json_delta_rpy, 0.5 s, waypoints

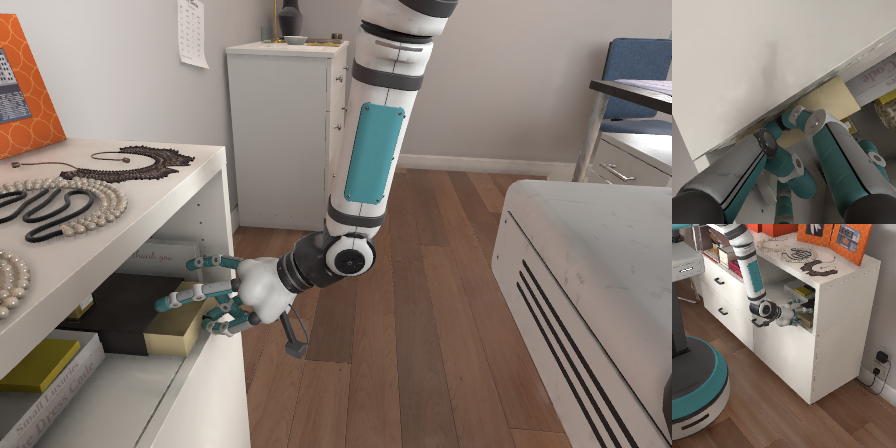R 376 541 524, 0 82 -57, 0 57 82, 123, tips 0 28 100, 9 -2 148, 53 73 147, -53 73 147, -9 -2 148. Camera -132 316 946, 90 7 -44, 9 -100 3

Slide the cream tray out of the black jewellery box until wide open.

{"arm": {"position": {"x": 1.3, "y": -60.1, "z": 0.0}, "rotation": {"roll": 0.0, "pitch": -0.1, "yaw": -0.5}, "thumb": {"thumb_x": 0.0, "thumb_y": 0.1, "thumb_z": 0.6}, "index": {"index_x": -18.9, "index_y": 2.5, "index_z": -11.9}, "little": {"little_x": 18.7, "little_y": 1.9, "little_z": -11.7}}}
